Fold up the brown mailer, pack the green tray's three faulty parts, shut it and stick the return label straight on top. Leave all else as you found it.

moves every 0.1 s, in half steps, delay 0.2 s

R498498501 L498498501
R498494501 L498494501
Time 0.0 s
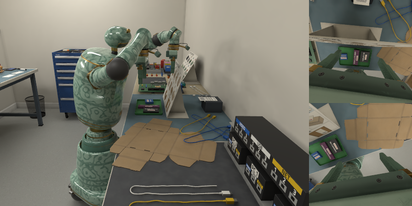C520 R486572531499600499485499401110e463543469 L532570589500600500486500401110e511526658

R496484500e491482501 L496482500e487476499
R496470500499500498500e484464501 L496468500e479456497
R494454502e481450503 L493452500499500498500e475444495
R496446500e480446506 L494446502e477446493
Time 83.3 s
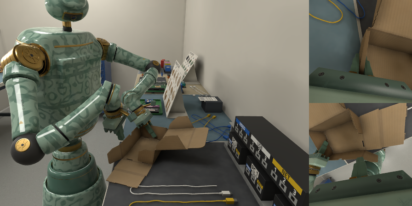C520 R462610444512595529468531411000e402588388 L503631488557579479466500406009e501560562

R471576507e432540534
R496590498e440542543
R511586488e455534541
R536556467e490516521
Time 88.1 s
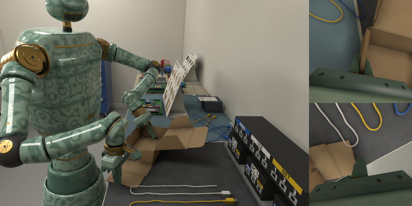C520 R468630402500600500466500406000e399586385 L503631488556580479466500406009e501560561

hold
hold
hold
hold
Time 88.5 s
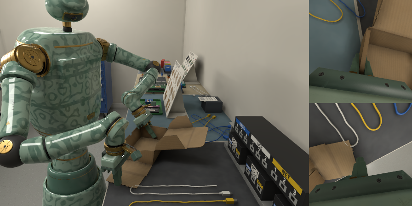C520 R468630402500600500466500406000e399586385 L503631488556580479466500406009e501560561

hold
hold
hold
hold
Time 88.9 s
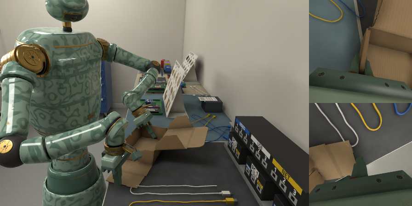C520 R468630402500600500466500406000e399586385 L503632488556580479466500406009e501560561

R503514498
R504526495
R503532498
R503528501
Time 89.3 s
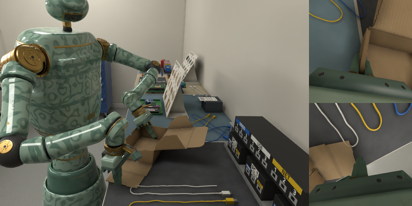C520 R468632401500600500466500406000e399588386 L503632488556580479466500406009e501560561

R503516501
hold
hold
R506506513
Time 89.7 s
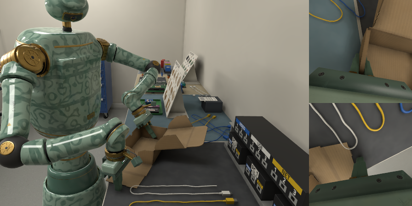C520 R468635401500600500466500406000e399589387 L503632488556580479465500406009e501560561

R511500524
R512490526
R508480512503498498500
R504474509516498495500
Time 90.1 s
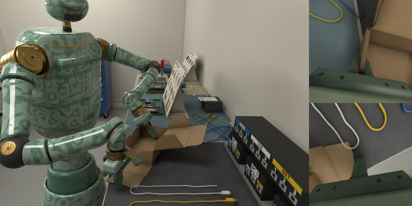C520 R469635404500600500466500406000e400589387 L503632488556580479466500406009e501560561

R506474513528500489500
R506474517536500486500e473504498
R510472522536500486500
R511472528531500489500
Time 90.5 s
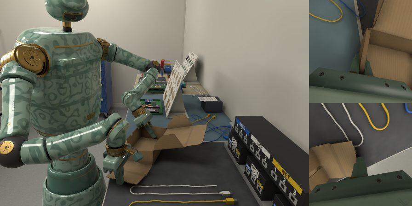C520 R470630405505599512466513407000e397588385 L503632488556580479466500406009e501560561

R513474532523500492500
R516478540517498494500
R516480544514500496500
R515484542511500498500
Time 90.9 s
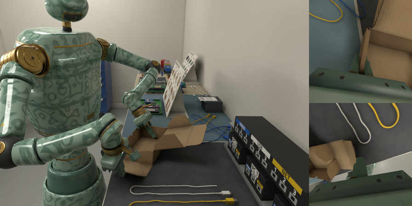C520 R472624410512594531468533411000e396588385 L503632488556580480466500406009e501560561

R516490540509500496500
R514494534513500494500e506518520
R512500526517500494500
R507508515522500493500
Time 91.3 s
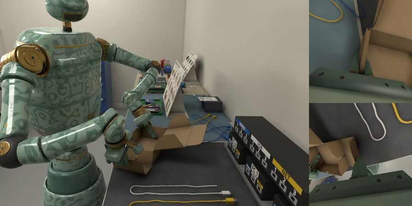C520 R475621418514591538469541414000e398590388 L503632488556580480466500406009e501560561

R504512502521500491500
R502510499513500494500
hold
hold
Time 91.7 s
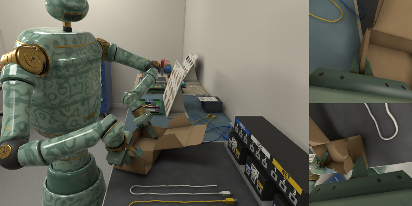C520 R475622420519584550472554421000e395593391 L503632488556580480466500406009e501560561

hold
R502514499514500496514 L504524502498500497490
R501524497530500491528
R501528497535500487500
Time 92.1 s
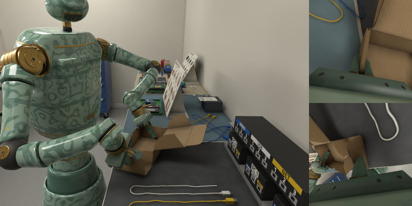C520 R475623420520582554473558423009e394594391 L503632488556580480466500406009e501560561

R504522502535500487522
R513500527530500488500
R521478551525500491507e511518531
R527470564514500496500e517516530
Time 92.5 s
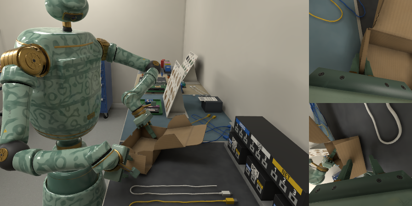C520 R476626422527563573479577440050e391598397 L503632488556580480466500406009e501560561

R526472566e521512525
R526478566496500500500e524510518
R526484562486502504493e527506516
R520494542475506502500
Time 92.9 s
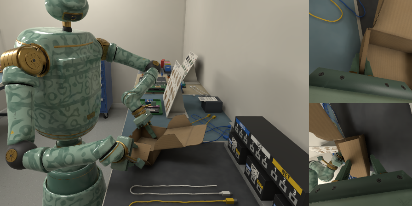C520 R481620436528559576480581444057e395600402 L503632488556580479466500406009e501560561

R514502522470510498500
R508508509468514494500
R508510505468514494500
R507510503465514494500
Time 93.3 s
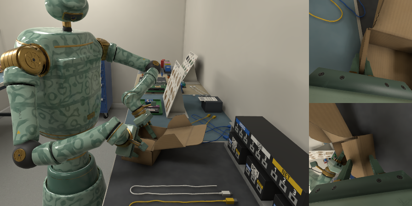C520 R484620442533573560477568430050e397601404 L503632488556580480466500406009e501560561

R508510502465514494488e500512522
R508510502465514494500e503512527
R507510503468514494500
R508514502467510493500
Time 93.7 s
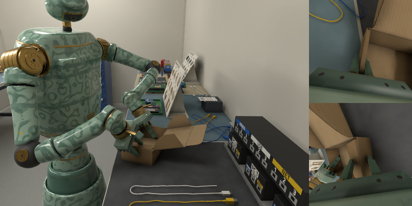C520 R485621442543583536472550418039e397603408 L503632488556580480466500406009e501560561

R507518500464506492500
R506520498464506492497
R505520497466506491490
R506520498466504491500
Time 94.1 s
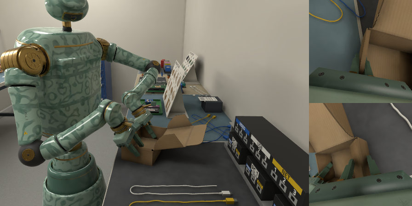C520 R486623442550586511469529410036e397605413 L503632488556580480466500406009e501560561

R507520500466504491509
R507520500467504493500
R506518498469504492490
R502508492480502494500
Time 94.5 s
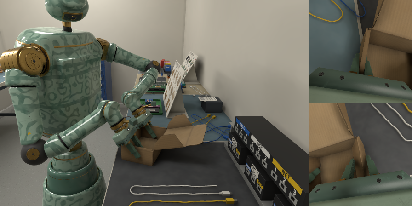C520 R486626442556582487467508406039e397607417 L503632488556580480466500406009e501560561

R500500488493500497473
R497500485
R499500491501500502500
R500500493
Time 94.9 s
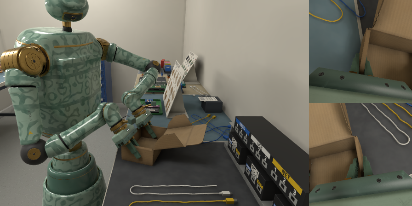C520 R486627440559578479466500406012e395607416 L503632488556580479466500406009e501560561

hold
hold
hold
hold
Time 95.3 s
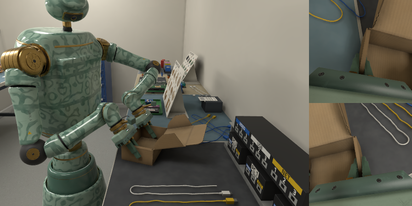C520 R486627440558579480467500406010e395607416 L503632488556580479466500406009e501560561

hold
hold
hold
hold
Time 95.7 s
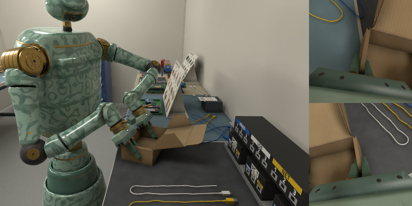C520 R486627439558579479467500406009e395607416 L503632488556580479466500406009e501560561

R501512494502500499506
R503522493
R501530494500502500506
R500538493
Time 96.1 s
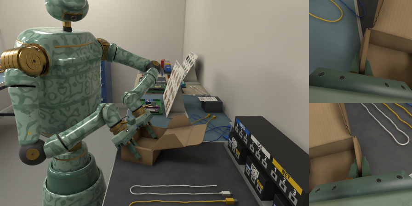C520 R486627439559578480467501406010e395607415 L503632488556580480466500406009e501560561

R501540494500500504506
R501538494
R503534493
hold
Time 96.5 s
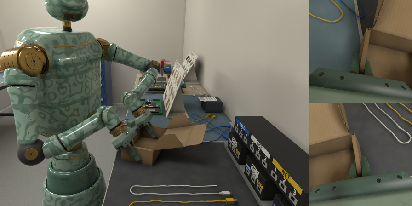C520 R485630439558579480467500406010e394607415 L503632488556580480466500406009e501560561

hold
hold
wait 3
R505518492499502498521 L504516502497500495521
R503504493 L504502502e499500503
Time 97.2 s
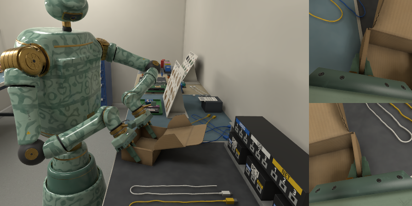C520 R485631439557579480467500406009e394607416 L503632488556580480466500406009e501560561

R506462494e508498497 L503462501e506480506
R504418495e521500510 L503418501e512460511
R500392500500498496500 L500396504e514446515
R497396499499494498530 L500400514e511442521
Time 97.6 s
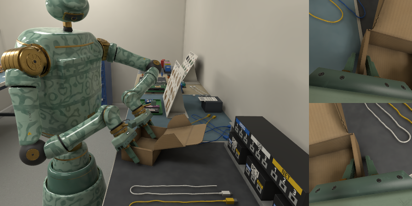C520 R486626438557579479466500406030e397607417 L504626488557580479466500406030e502556562

R497428495499484503500 L506422539e504448547
R496460491500474507500 L512444566
R494480487499466510500 L512460590
R492488488500462512500 L512470600502500503540
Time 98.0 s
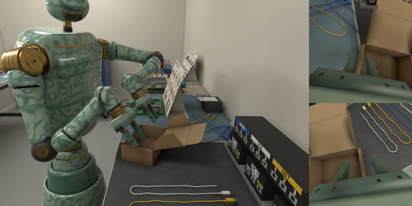C520 R485608438558580484473500404060e403607422 L504607494558579478466499406030e503545572

R492492488500462512500 L505488601504496509540
R493492485500462512500 L499500603505490518536
R493492485500462512500 L493512600506486527500e439474598
R493492485500462512500 L487518599506486532500
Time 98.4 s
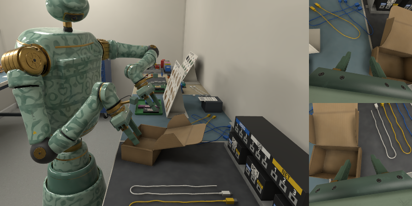C520 R484605435554584499500498400060e404605414 L506602514554582480467499406077e493540597

R491492487502464511500 L484520598507486533500
R492492488502464511500 L484520601507484533500
R494492487500462512500e516474461 L484520601508484535500
R493492485500462512500e516474466 L485522600508484535500
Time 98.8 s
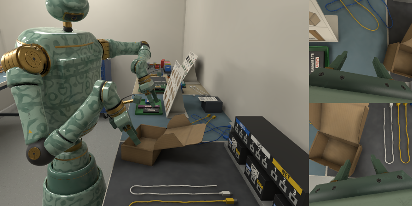C520 R483603432545588513528500404060e406600405 L504606536536593489478497403077e477536614

R493492485500462512500 L486522597507484533500
R492494488500464512500 L485524595508486531500
R496496493502478506500 L486536590508488528500
R498498497501494502500 L491552579506490520500
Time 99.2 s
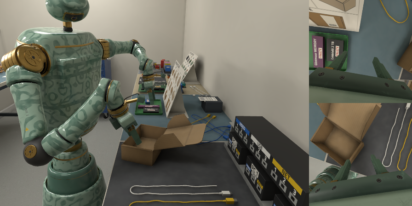C520 R481602429531592524553504416060e410593397 L500610557513599496490497401077e463536624

L494570565503494512500
L496580553
R500500500500500500500 L498554530
hold
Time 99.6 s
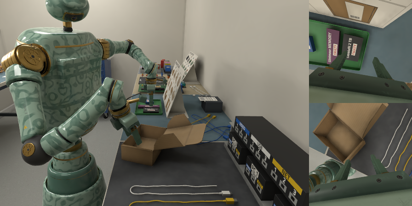C520 R481601428528592526558505419060e410593396 L498622573499600499496499400077e459537626

hold
hold
hold
hold
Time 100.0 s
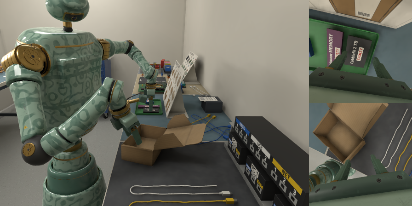C520 R481601428528592526558505419060e410593396 L498627575500600500496500400077e458537626

hold
R498500501
R497500502
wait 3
L499508510500500500497
